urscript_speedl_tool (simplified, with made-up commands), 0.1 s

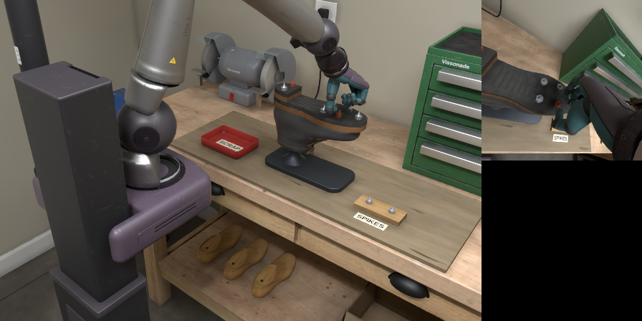R 250 497 1063, -1 100 0, 81 1 59, 14, tips 18 26 107, 18 68 108, 7 43 74, -10 40 66, -22 39 60. Base. Camera 727, 1 51 86, 100 -1 0

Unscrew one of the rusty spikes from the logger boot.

speedl(in_tool([0.003, -0.005, 0.049, 0.00, 0.00, 0.00]), a=5)
rq_move(217)
set_thumb([0.000, 0.000, 0.000])
set_index([0.000, 0.000, 0.000])
set_middle([0.000, 0.000, 0.000])
set_ring([0.000, 0.000, 0.000])
set_little([0.000, 0.000, 0.000])
set_base([0.000, 0.000, 0.00])
